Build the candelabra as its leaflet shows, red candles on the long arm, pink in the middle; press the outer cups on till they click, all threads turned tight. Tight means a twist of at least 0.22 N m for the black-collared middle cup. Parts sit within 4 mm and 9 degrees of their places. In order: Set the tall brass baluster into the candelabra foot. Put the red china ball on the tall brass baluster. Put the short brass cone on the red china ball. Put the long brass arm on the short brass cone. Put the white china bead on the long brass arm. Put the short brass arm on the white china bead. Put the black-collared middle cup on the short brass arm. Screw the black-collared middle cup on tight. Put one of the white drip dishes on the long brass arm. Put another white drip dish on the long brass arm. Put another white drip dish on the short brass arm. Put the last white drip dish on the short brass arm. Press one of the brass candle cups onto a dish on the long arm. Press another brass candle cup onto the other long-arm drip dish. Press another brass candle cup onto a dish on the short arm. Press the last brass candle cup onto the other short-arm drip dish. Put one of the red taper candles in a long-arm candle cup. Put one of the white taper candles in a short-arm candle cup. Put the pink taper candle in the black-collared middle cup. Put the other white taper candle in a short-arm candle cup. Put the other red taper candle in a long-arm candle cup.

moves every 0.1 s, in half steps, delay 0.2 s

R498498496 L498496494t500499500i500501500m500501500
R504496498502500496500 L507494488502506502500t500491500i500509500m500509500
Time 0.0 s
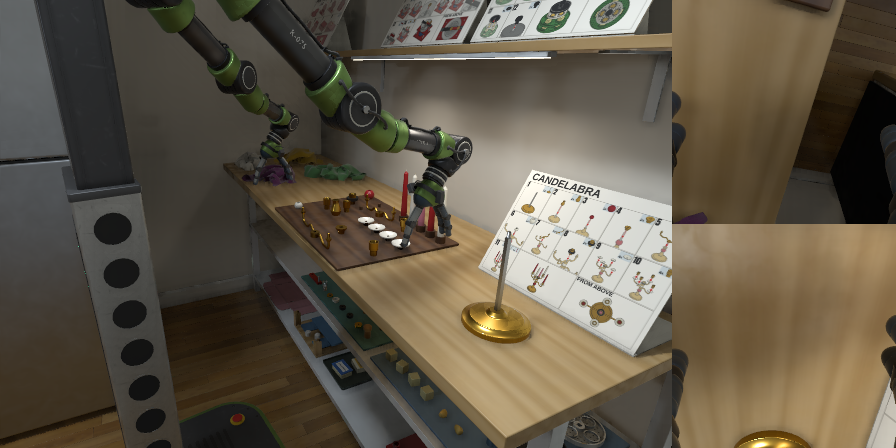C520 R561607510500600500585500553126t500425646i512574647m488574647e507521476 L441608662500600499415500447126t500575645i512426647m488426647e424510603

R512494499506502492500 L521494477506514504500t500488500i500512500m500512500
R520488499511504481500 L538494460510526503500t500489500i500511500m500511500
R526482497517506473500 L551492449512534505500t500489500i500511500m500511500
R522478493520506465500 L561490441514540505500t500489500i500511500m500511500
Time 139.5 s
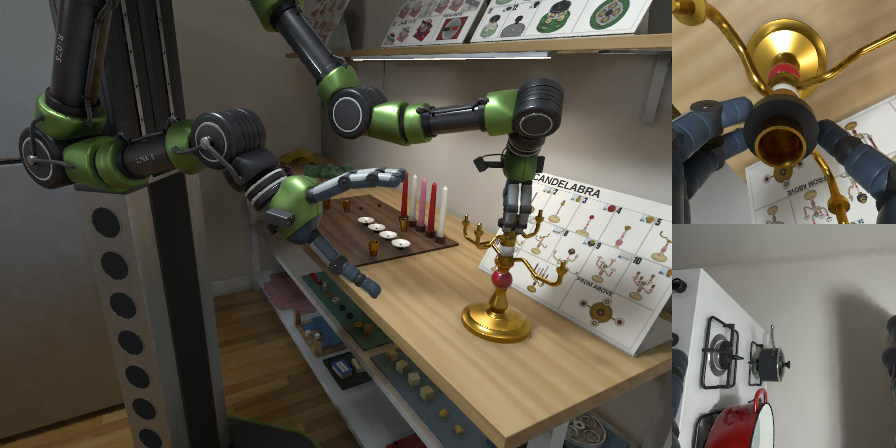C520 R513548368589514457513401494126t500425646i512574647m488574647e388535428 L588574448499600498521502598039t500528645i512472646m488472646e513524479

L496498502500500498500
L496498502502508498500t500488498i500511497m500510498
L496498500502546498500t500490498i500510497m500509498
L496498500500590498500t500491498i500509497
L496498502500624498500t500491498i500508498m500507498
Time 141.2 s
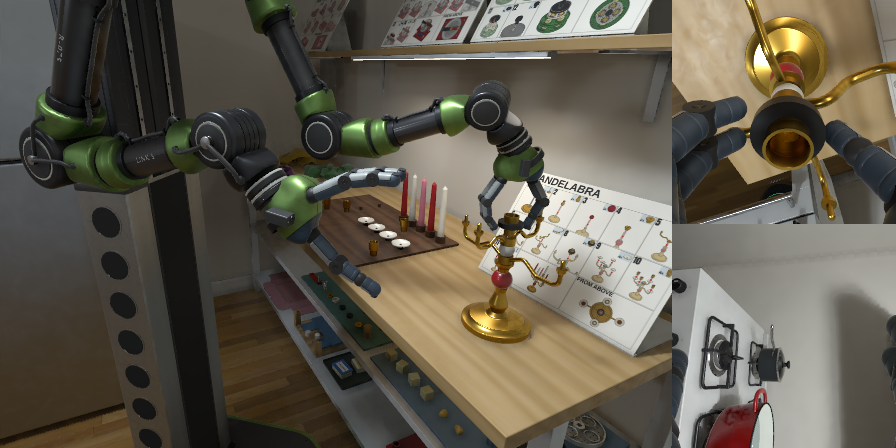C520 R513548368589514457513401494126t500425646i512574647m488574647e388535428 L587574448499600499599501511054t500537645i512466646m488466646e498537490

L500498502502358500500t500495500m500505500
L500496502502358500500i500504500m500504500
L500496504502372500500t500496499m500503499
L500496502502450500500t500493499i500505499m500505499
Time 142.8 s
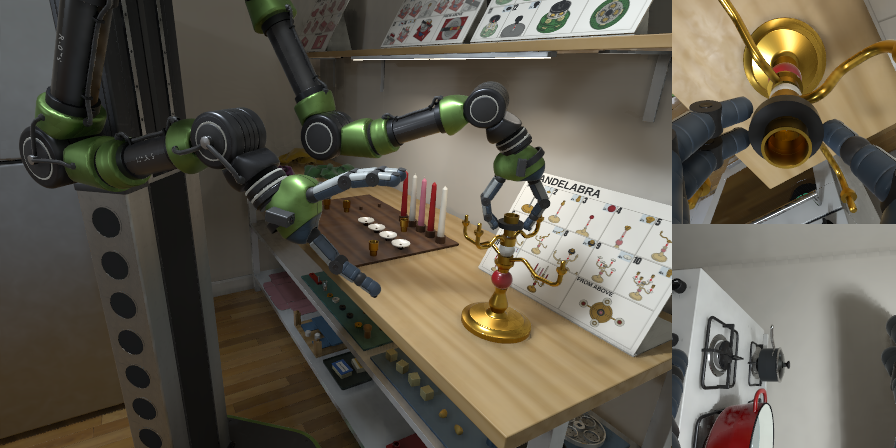C520 R513548368589514457513401494126t500425646i512574647m488574647e388535428 L588574448500600500597500477048t500534645i512470646m488469647e497538493

L500498500500364500500t500496500i500504500m500505500
L500498500500360500500t500495500i500505500m500505500
L500498502500358500500
L500498502502358500500t500495500i500504500m500504500
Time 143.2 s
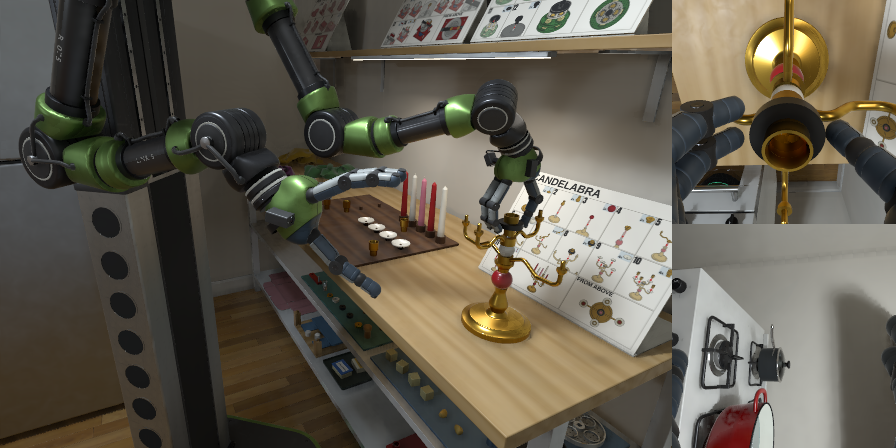C520 R513548368589514457513401494126t500425646i512574647m488574647e388535427 L587574448499600498587501549048t500534645i512469646m488469647e501534487

L500496504502372502500t500498500i500501500m500501500
L500496502502450500500t500495499i500503499m500504499
L498496502502540500500t500492498i500506499m500507499
L496498502502608500500t500491498i500508499
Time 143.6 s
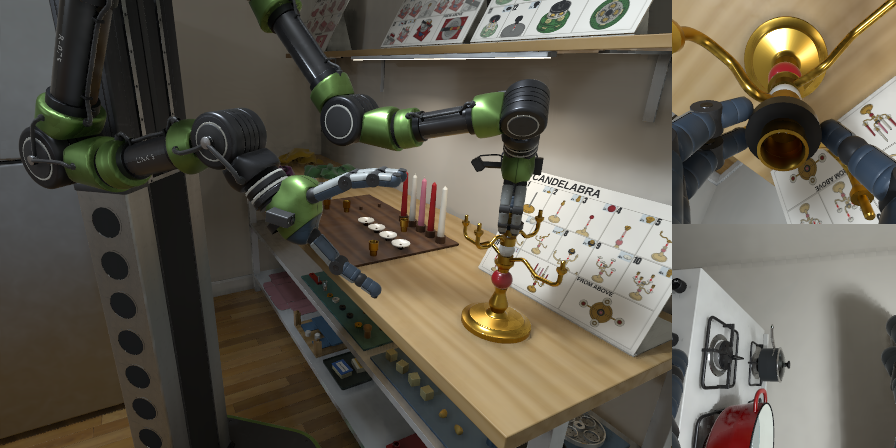C520 R513548368589514457513401494126t500425646i512574647m488574647e388535428 L588574448500600499535501594043t500531645i512471646m488471647e510527480

L496496502502634498500t500491498i500508499m500507499
L496496502500640498500t500490498
L496498502500642498500
L496498502500642496500
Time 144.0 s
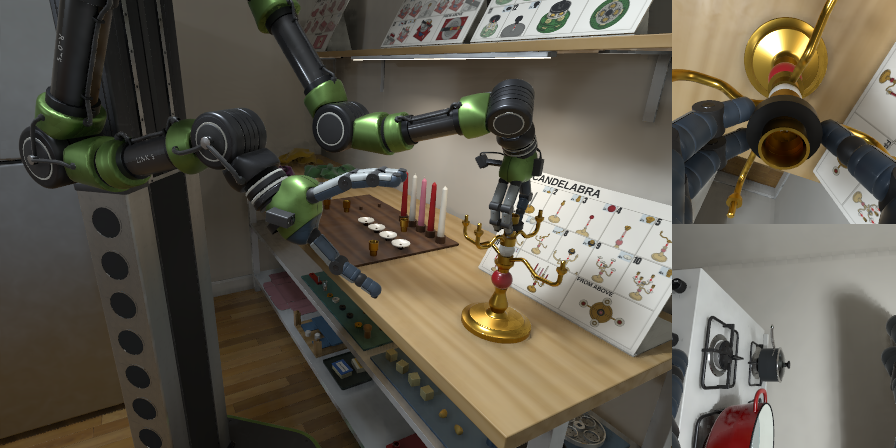C520 R513548368589514457513401494126t500425646i512574647m488574647e388535428 L588574448499600499586501551040t500531645i512473646m488473646e502534486

L496496502498636496500
L498496502498596496500
L498496500498552496500
hold
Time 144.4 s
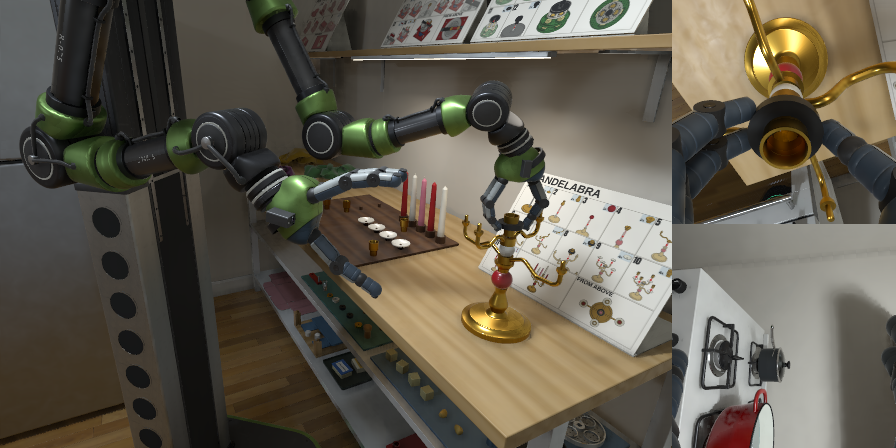C520 R513548368589514457513401494126t500425646i512574647m488574647e388535428 L588574448499600500597501477040t500531645i512474646m488474646e497538493

hold
hold
hold
Lt500495499i500503499m500502499
Lt500501500i500501500m500501500
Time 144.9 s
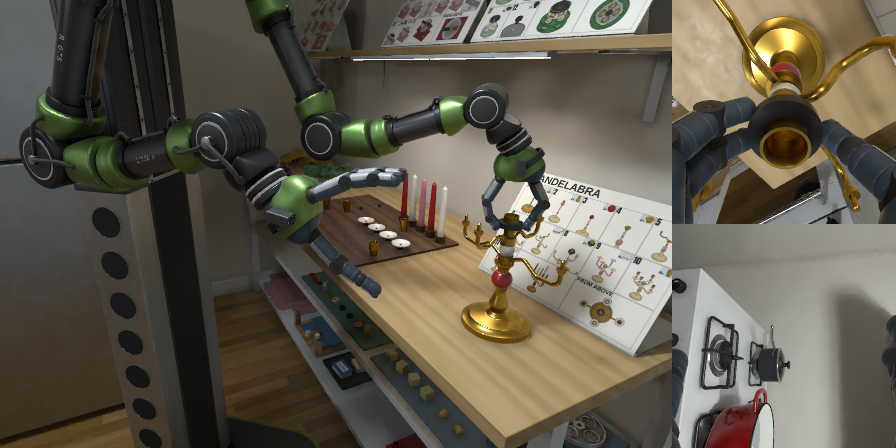C520 R513548368589514457513401494126t500425646i512574647m488574647e388535428 L588574448500600500595500469042t500532645i512473646m488473646e497538494

L496498502t500502500i500499500m500499500
Lt500503500i500497500m500497500
Lt500503500i500496500m500496500
Lt500505500i500492500m500492500
Lt500505500
Lt500502500
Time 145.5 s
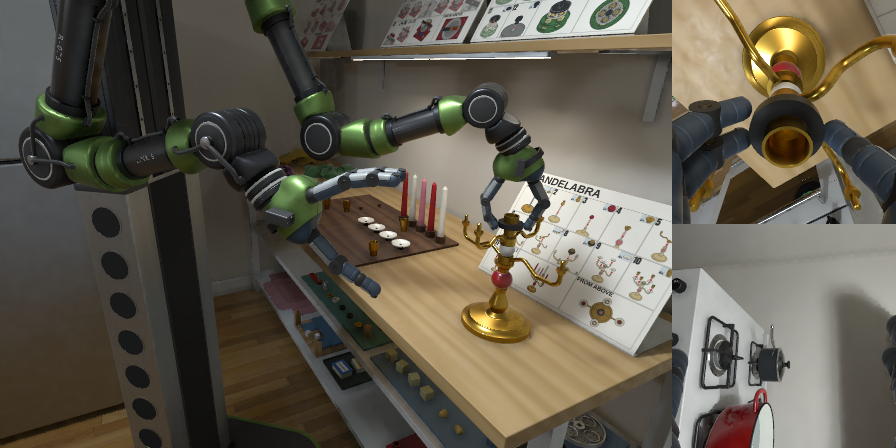C520 R513548368589514457513401494126t500425646i512574647m488574647e388535428 L588574448500600499595499469049t500536645i512469646m488469647e497539494

L498498500
Lt500499500
L498498500m500499500
hold
L498500502500480500500
L498500502500444502500
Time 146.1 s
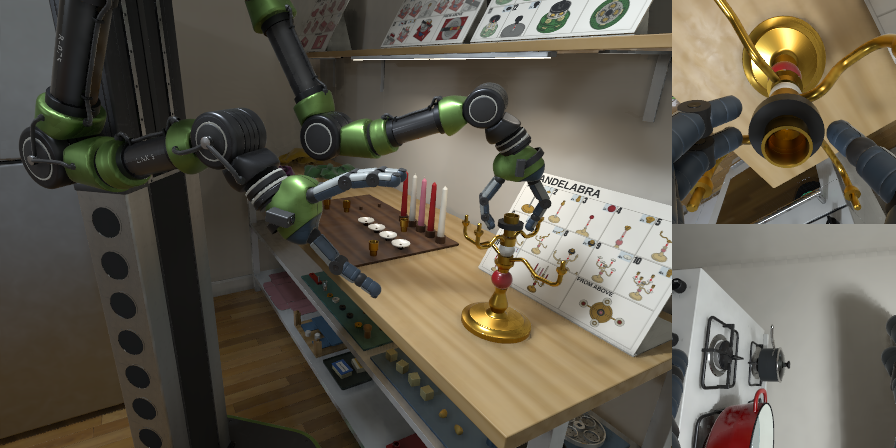C520 R513548368589514457513401494126t500425646i512574647m488574647e388535428 L588574448500600499595500469056t500538645i512464646m488464647e497538494

L498500502500412502500
L498498500500394500500
L500498500500388500500
L500496500500386500500
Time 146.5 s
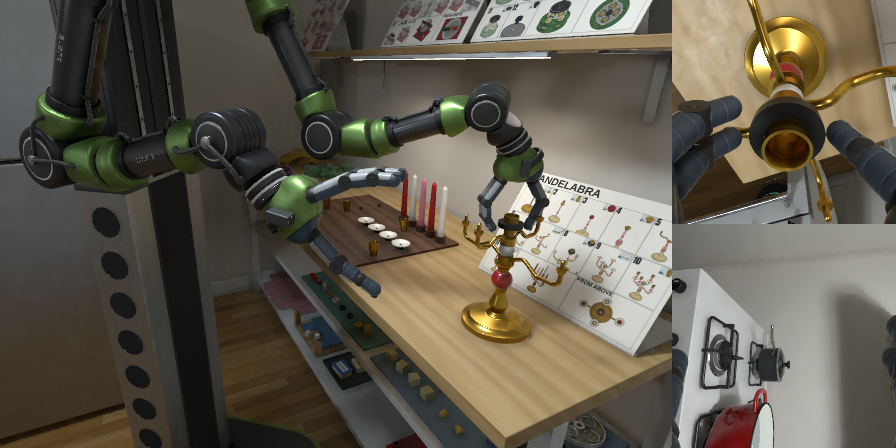C520 R513548368589514457513401494126t500425646i512574647m488574647e388535428 L588574448499600499599501511056t500538645i512464646m488464646e498537490

L500496502502386500500t500495500i500505500m500505500
L500498502502386500500
L498498502502386500500t500495500m500505500
L498498502500386500500t500495500i500505500m500505500
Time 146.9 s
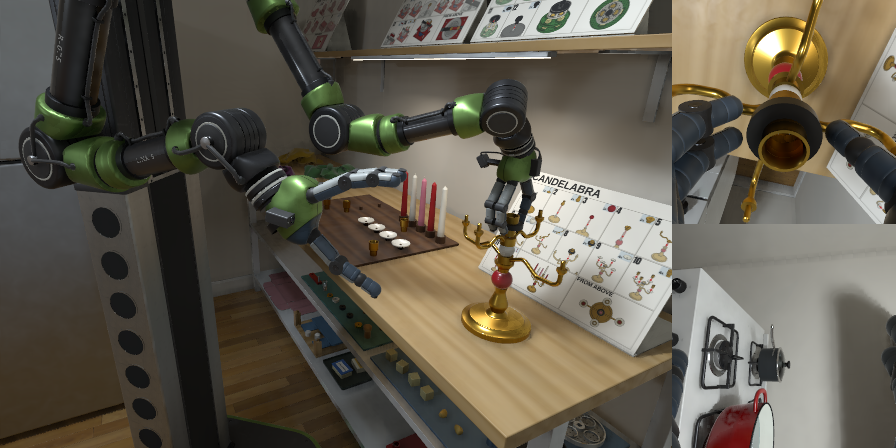C520 R513548368589514457513401494126t500425646i512574647m488574647e388535428 L588574448500600499571501570050t500534645i512467646m488467647e504532484

L498496502502432500500t500495500i500505500m500505500
L500496502502512500500t500497500i500502500m500502500
L498498500500584500500t500494499i500504499m500505499
L498498502500624500500t500491497i500507498m500508498
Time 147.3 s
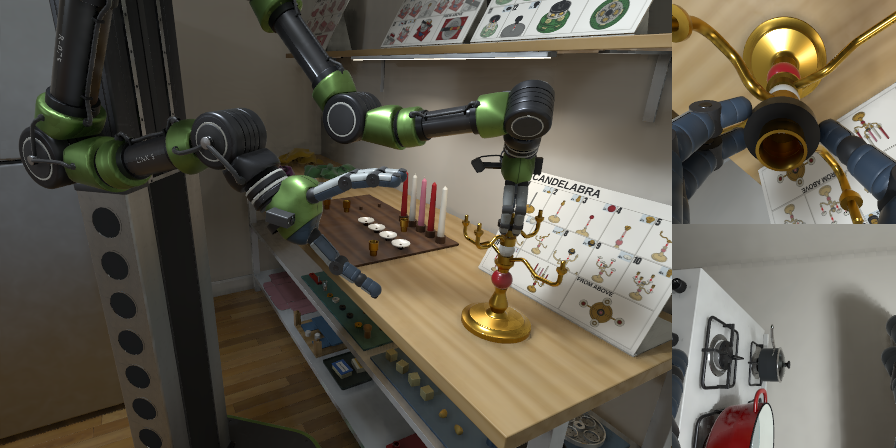C520 R513548368589514457513401494126t500425646i512574647m488574647e388535428 L588574448500600499536500593042t500530646i512471647m488470647e510527480

L496498502500638498500
L496498502500642498500t500489497i500506499m500508498
L496496502500644496500t500495499i500503499m500504499
L496496500500642496500t500500501i500499500m500499500
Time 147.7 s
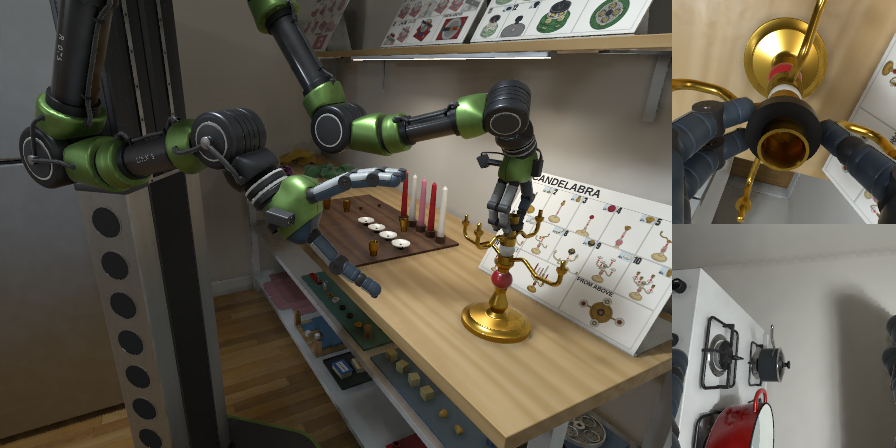C520 R513548368589514457513401494126t500425646i512574647m488574647e388535428 L588574448499600499590501543040t500530645i512474646m488472646e501535487

L496496500498618496500t500501500i500497500m500498500
L498498500498572496500t500502500i500496500m500496500
L498500502498508498500t500503499i500495500m500495500
L498500500498442500500t500504500i500493501m500493501
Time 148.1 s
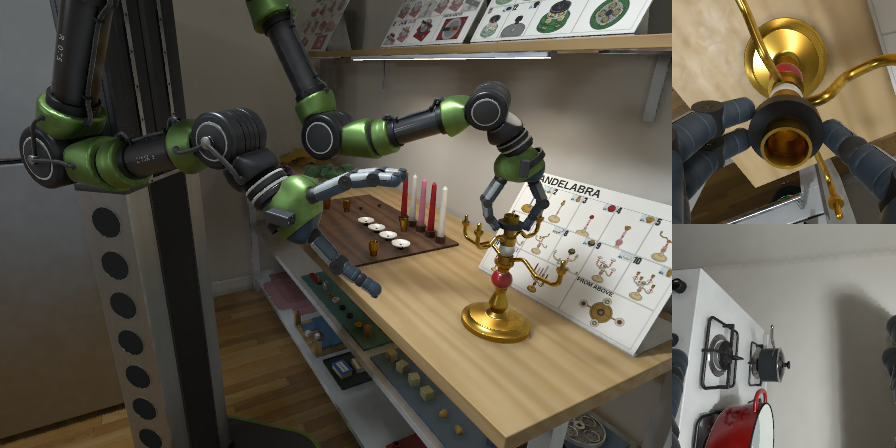C520 R513548368589514457513401494126t500425646i512574647m488574647e388535428 L588574448500600500597500475045t500533646i512472646m488471646e497538493

L498500500498394500500t500505500m500495500
L500498498500368500500t500503500
L500498500500360500500t500495500i500505500m500505500
L500496502502358500500t500495500i500505500m500505500
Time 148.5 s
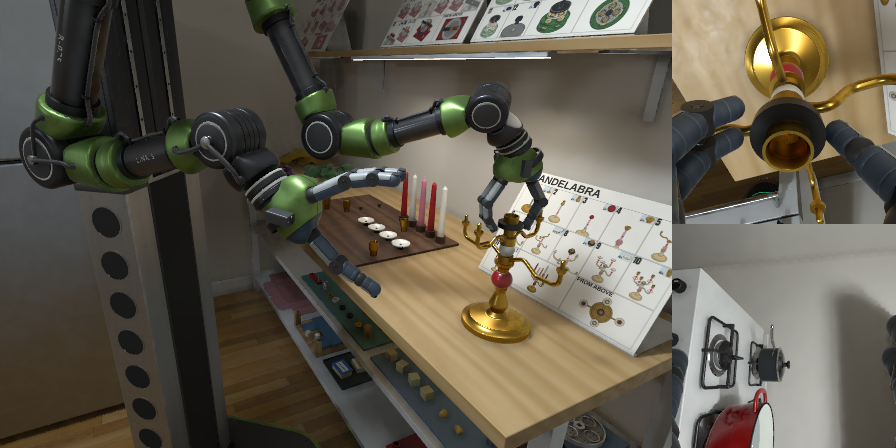C520 R513548368589514457513401494126t500425646i512574647m488574647e388535427 L587575448499600499598501521055t500538645i512465647m488465646e499537490

L500496502502358500500t500495500i500505500
L500496502502358500500t500495500i500505500m500505500
L500496504502408500500t500495500
L498496504502496500500t500497500m500502500
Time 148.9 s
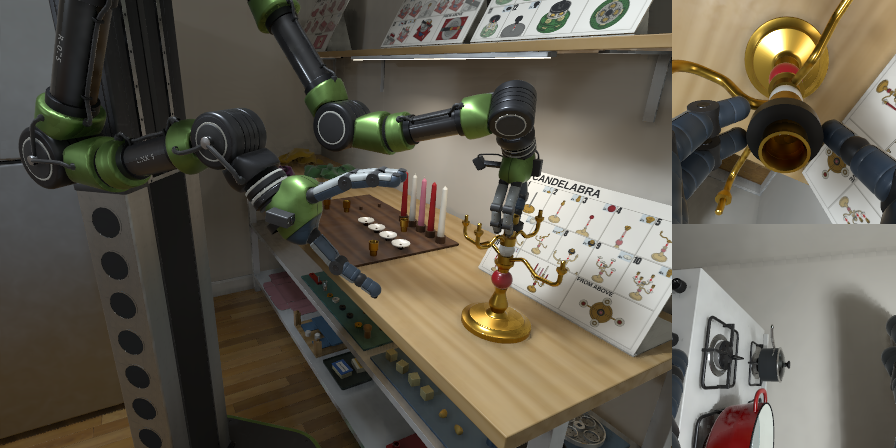C520 R513548368589514457513401494126t500425646i512574647m488574647e388535428 L588575447500600498549501587045t500532645i512471647m488470647e508529481

L498498502502578500500t500494499i500504499m500504499
L496498502502624500500t500492498i500507498m500507498
L496498502500638498500
L496498502500642498500t500489497i500508498m500508498
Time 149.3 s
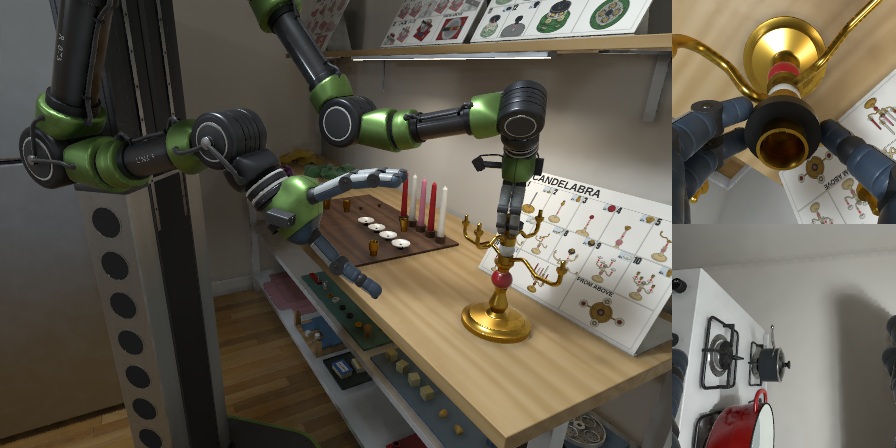C520 R513548368589514457513401494126t500425646i512574647m488574647e388535428 L588574448500600499566501575041t500531645i512472647m488472646e505531483

L498498500500642498500t500495499i500503500m500503500
L496496500500642496500t500499500i500499500m500499500
L496496500498616496500t500501500i500497500m500497500
L498498500498572496500t500502500i500496500m500496500
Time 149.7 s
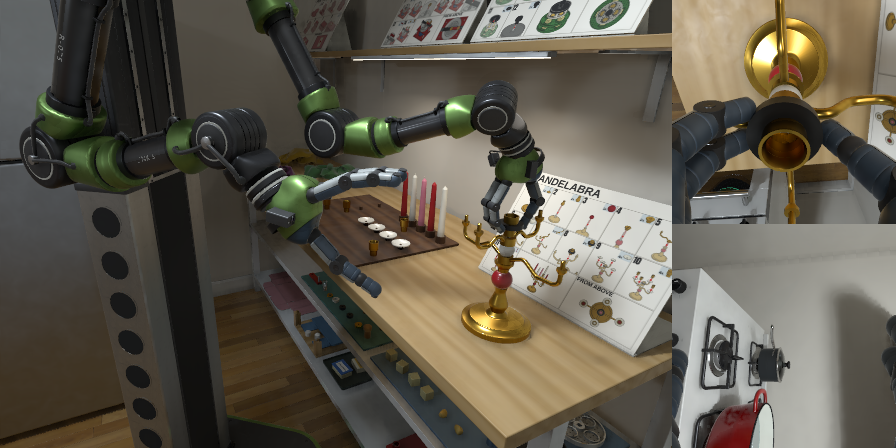C520 R513548368589514457513401494126t500425646i512574647m488574647e388535428 L588575448499600500600501502042t500532645i512473646m488472646e498537491

L498500500498508498500t500503500i500495500m500495500
L498500500498442500500t500505500i500493500m500494500
L498500500498392502500
L500498500500368500500t500502500
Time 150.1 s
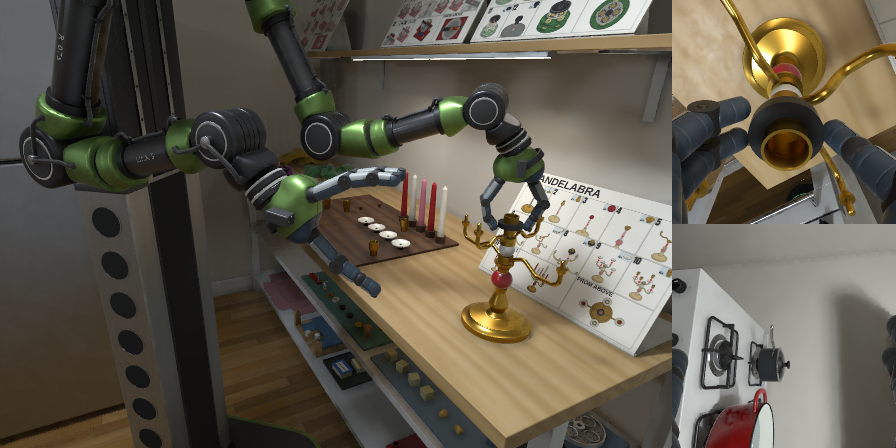C520 R513548368589514457513401494126t500425646i512574647m488574647e388535428 L588575448500600500599500484050t500535646i512468646m488468646e497538493

L500498500500360500500t500495500i500505500m500504500
L500496500502358500500t500495500i500505501
L500496502502358500500t500495500
L500496502502358500500t500495500i500505500m500504500
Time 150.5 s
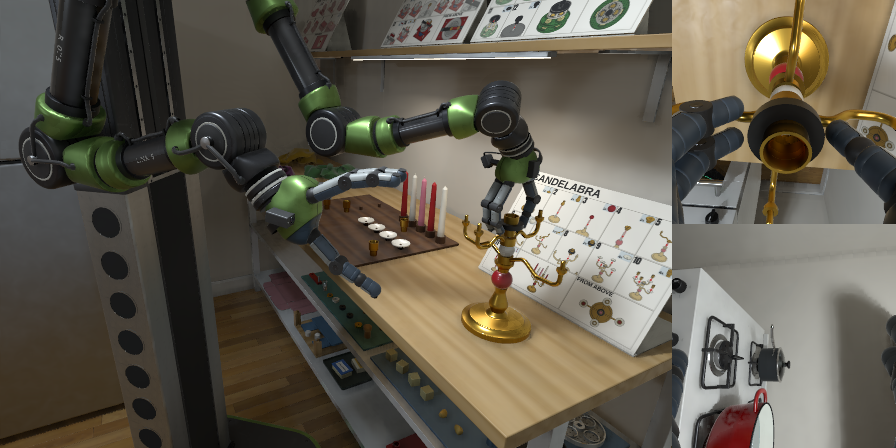C520 R513548368589514457513401494126t500425646i512574647m488574647e388535427 L587575448499600498580502559049t500534646i512468646m488468646e503533485

L498496504502408500500t500499499i500501499m500500501
L498498504502496500500t500495499i500504499m500503500
L498498502502578500500t500492498i500506499m500505499
L496498502502624500500t500490498i500508498m500508498
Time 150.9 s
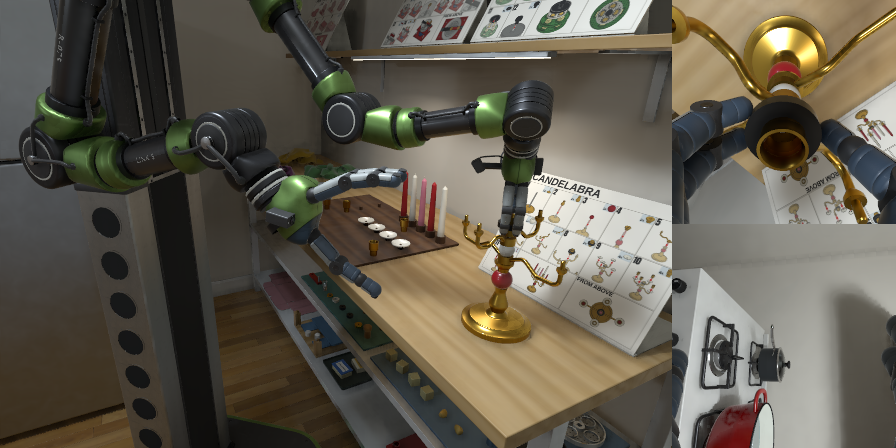C520 R513548368589514457513401494126t500425646i512574647m488574647e388535428 L588575448500600499537501593044t500531645i512471646m488470647e509527480

L496496502500638498500
L496496502500642498500t500490498i500507499
L496496502500642498500
L496496500500644496500m500506499
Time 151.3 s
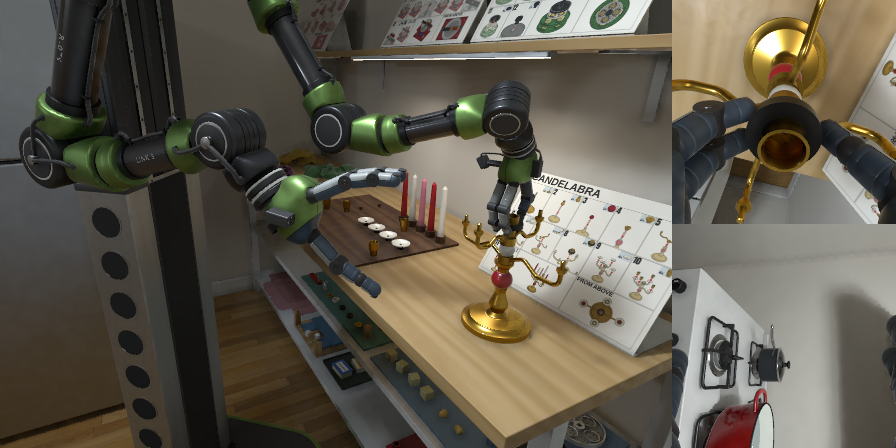C520 R513548368589514457513401494126t500425646i512574647m488574647e388535428 L588575448499600499590501543040t500530645i512474646m488472646e501535487

L496496500498618496500
L498496500498574496500
hold
Lt500491498i500505499m500504499
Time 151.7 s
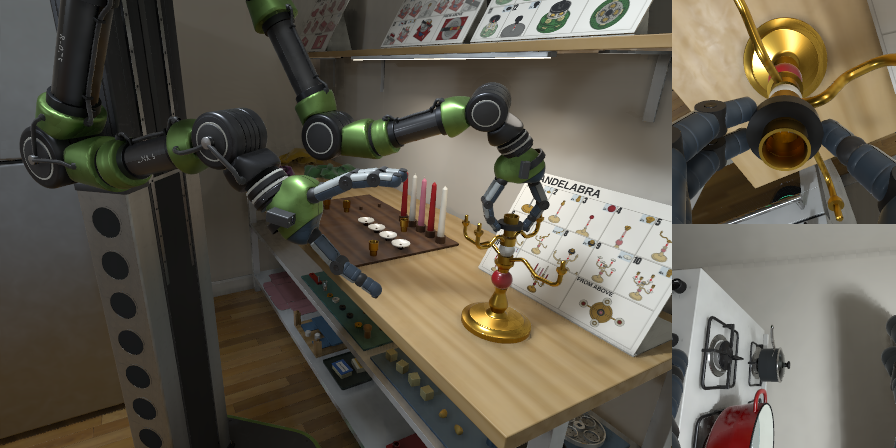C520 R513548368589514457513401494126t500425646i512574647m488574647e388535428 L588575448500600500597500475040t500530645i512474646m488473646e497538493

hold
Li500504499
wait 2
Lt500496499i500502499m500502499
Lt500501500i500501500m500501500
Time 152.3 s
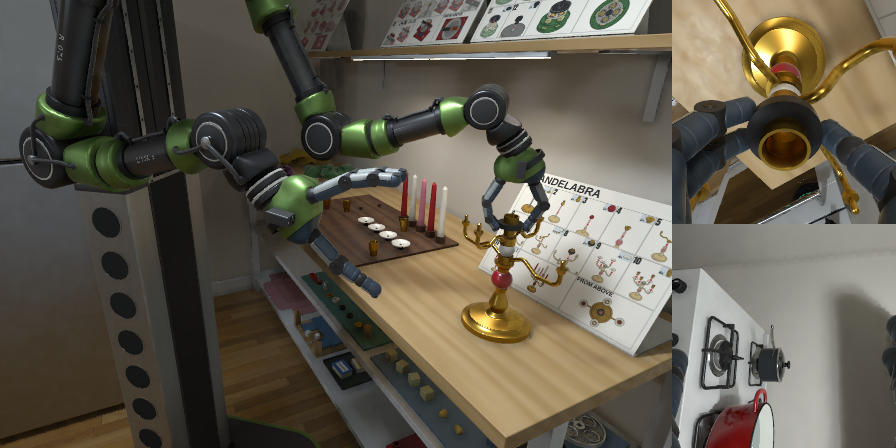C520 R513548368589514457513401494126t500425646i512574647m488574647e388535428 L588575448500600500596500471041t500531645i512473646m488472646e497538493

Lt500502500i500499500m500499500
L496498502t500503500i500497500m500497500
Lt500503500i500496500m500496500
Lt500506500i500492500m500493500
Li500493500
Lt500502500
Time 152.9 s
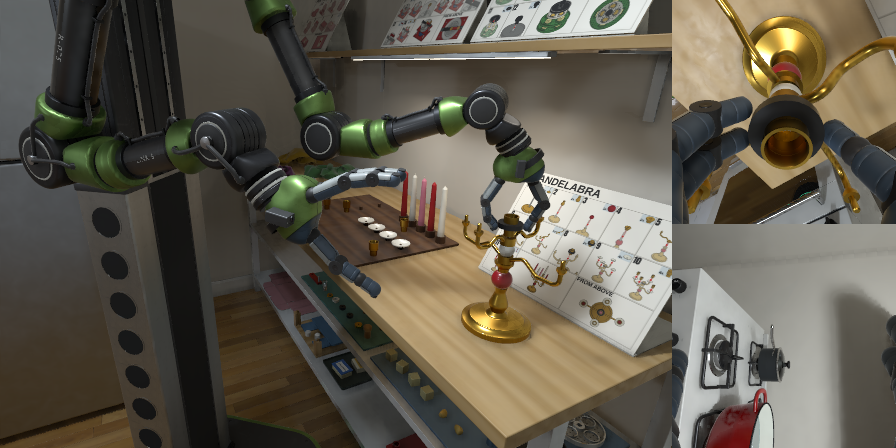C520 R513548368589514457513401494126t500425646i512574647m488574647e388535428 L588575448500600499596500471049t500535645i512469647m488468646e497538494

L498498500
hold
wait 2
L498498502500476500500
L498500502500430500500
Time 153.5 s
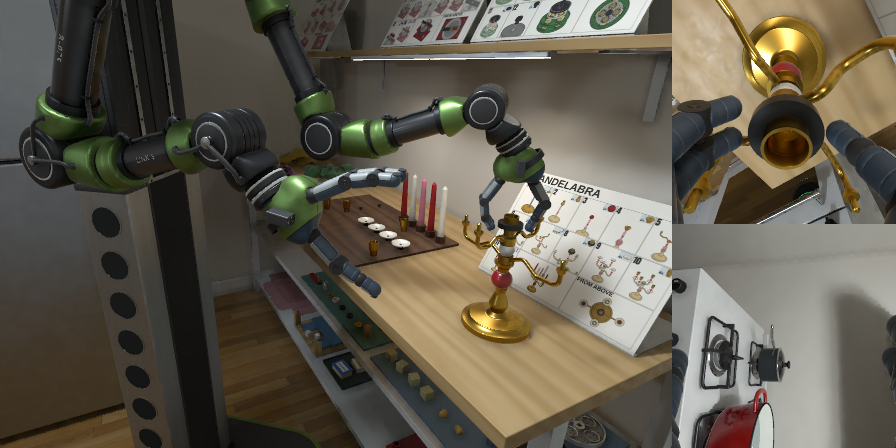C520 R513548368589514457513401494126t500425646i512574647m488574647e388535428 L588575448500600500596500471055t500537645i512464646m488465646e497538494

L498500502500390502500
L498498500500368500500
L500498500500360500500t500495500i500505500m500505500
L500498500502358500500
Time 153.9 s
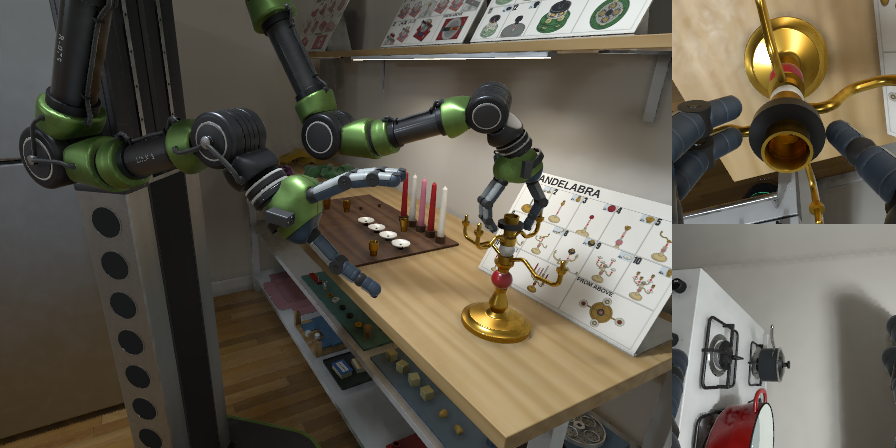C520 R513548368589514457513401494126t500425646i512574647m488574647e388535428 L587575448499600499598501522055t500537645i512464646m488465646e499536489

L500498502502358500500t500495500i500505500
L498496502502358500500t500495500i500505500m500505500
L498496504502408500500t500499500i500501500m500500501
L498496502502498500500t500497500i500502500m500502500
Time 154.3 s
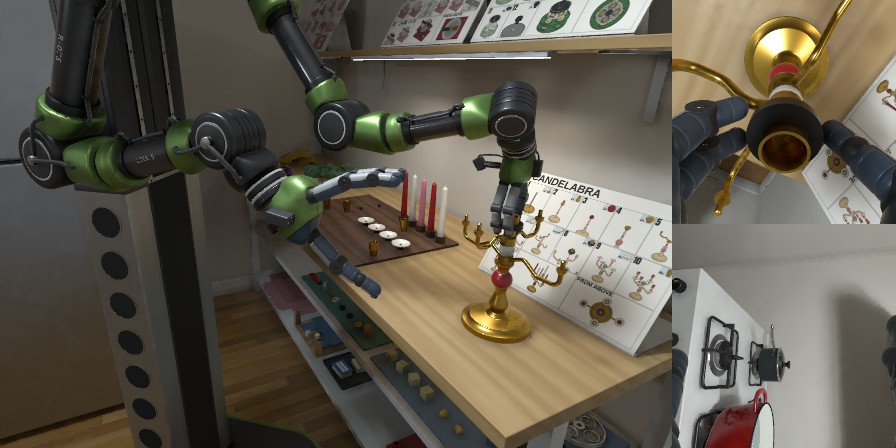C520 R513548368589514457513401494126t500425646i512574647m488574647e388535428 L588575448500600498549501587045t500532645i512469647m488470646e508529481

L498498502502578500500t500494499i500504499m500504499
L496498502502624500500t500489497i500508498m500509498
L496498502500638498500
L498498502500642498500
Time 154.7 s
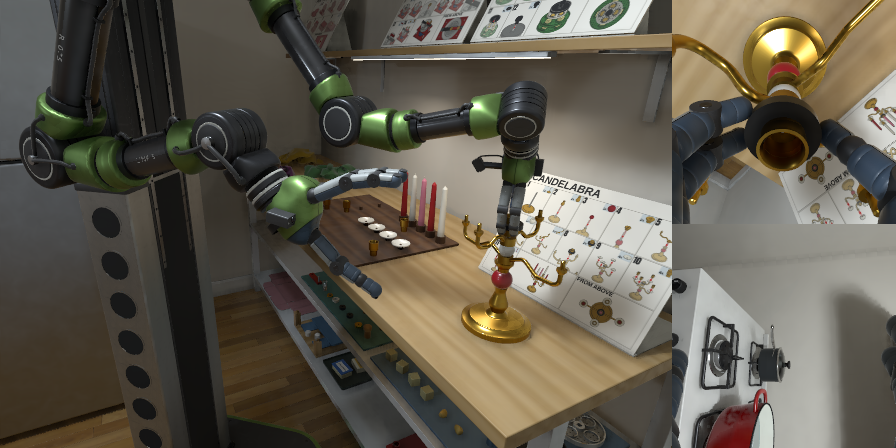C520 R513548368589514457513401494126t500425646i512574647m488574647e388535428 L588575448499600499565501576041t500530645i512472646m488472646e505531483

L498496500500642498500t500495499i500502499m500503499
L496496500500642496500t500500501i500499500m500499500
L496496500498618496500t500501500i500498500m500498500
L496496500498572496500t500502500i500496500m500496500
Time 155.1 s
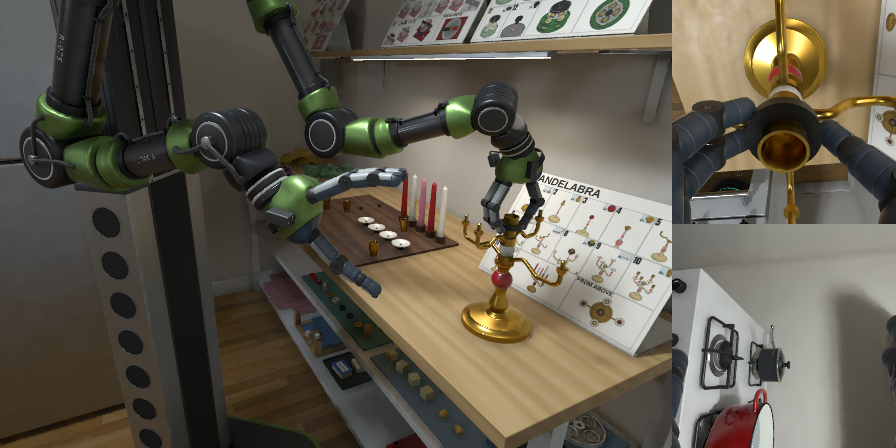C520 R513548368589514457513401494126t500425646i512574647m488574647e388535428 L588575448498600500600502502042t500531645i512473646m488472646e498537491

L498498500498508498500t500503499i500495500m500495500
L498498498498440500500t500504500i500493501m500494501
L498500500498392500500t500504500m500495500
L500498500500368500500t500502500
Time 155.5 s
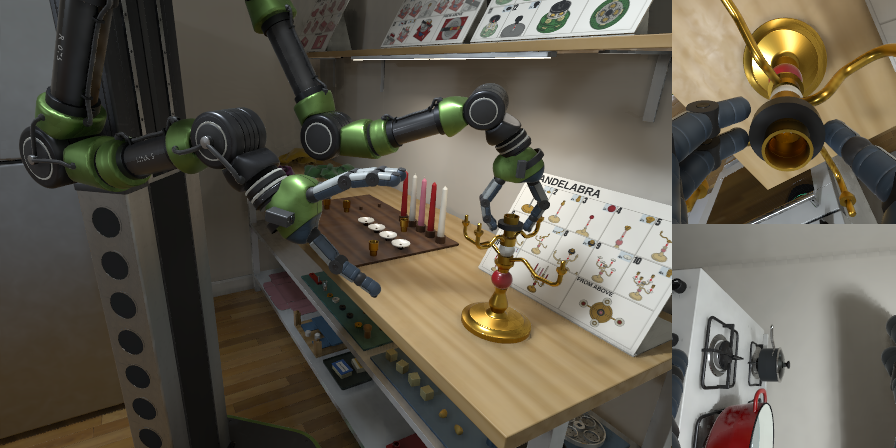C520 R513548368589514457513401494126t500425646i512574647m488574647e388535428 L588575448499600500599501484050t500535645i512468646m488468646e497538492

L500498502500360500500t500495500i500505500m500505500
L500498502502358500500t500495500i500505500m500505500
L500498502502358500500t500495500i500505500
L500498502502358500500t500495500i500504500m500505500
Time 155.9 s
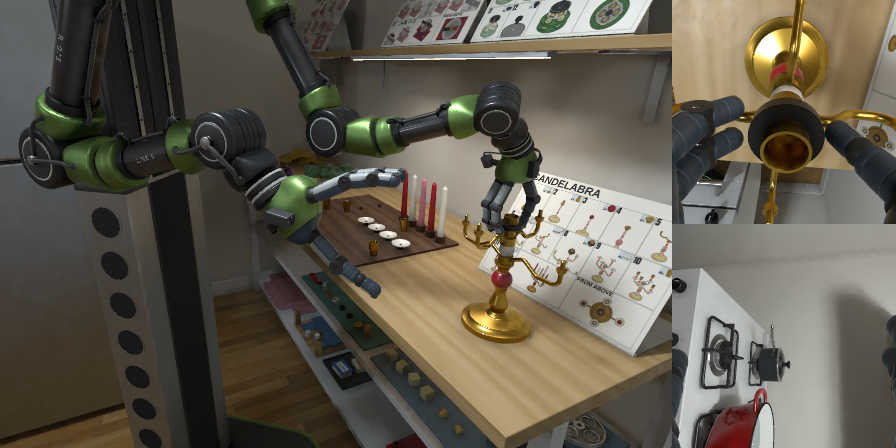C520 R513548368589514457513401494126t500425646i512574647m488574647e388535427 L587575448499600498580502560048t500534645i512469647m488468646e502533485

L500496502502408500500t500499500i500501500m500501500
L498496502502498500500t500496499i500503499m500503499
L498496502502578500500t500493498i500506499m500505499
L496498502502624500500t500490498i500508499m500507499
